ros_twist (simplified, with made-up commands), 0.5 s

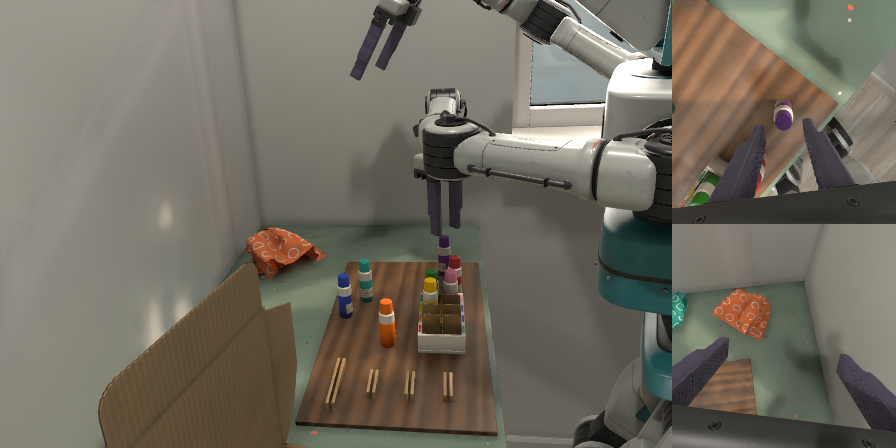R 641 -210 441, 50 0 -87, 0 -100 0, 128. L 446 -120 125, -1 0 -100, -47 -88 1, 45. Base. Camera 95 1050 631, 43 -82 -37, -90 -44 -7

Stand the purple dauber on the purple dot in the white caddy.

right_twist: {linear: {x: 0.000, y: 0.000, z: 0.000}, angular: {x: 0.00, y: 0.00, z: 0.00}}
right_gripper: {position: 0.128}
left_twist: {linear: {x: 0.000, y: 0.000, z: -0.064}, angular: {x: 0.00, y: 0.00, z: 0.00}}
left_gripper: {position: 0.045}
cmd_vel: {linear: {x: 0.000, y: 0.000}, angular: {z: 0.000}}
